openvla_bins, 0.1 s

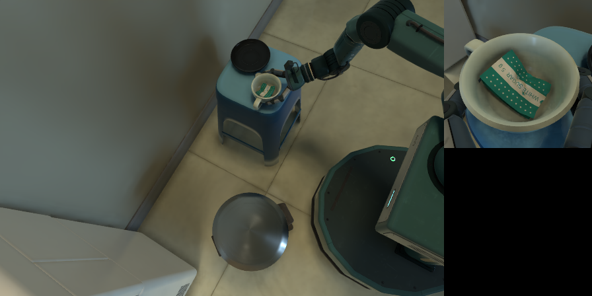R 147 -193 971, -87 30 40, -16 -92 35, 80, tips 0 -46 123, 10 50 124, -10 47 124. Camera 1357, -12 -33 -93

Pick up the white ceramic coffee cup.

128 128 124 127 129 126 157 128 128 128 128 128 128 128 128 128
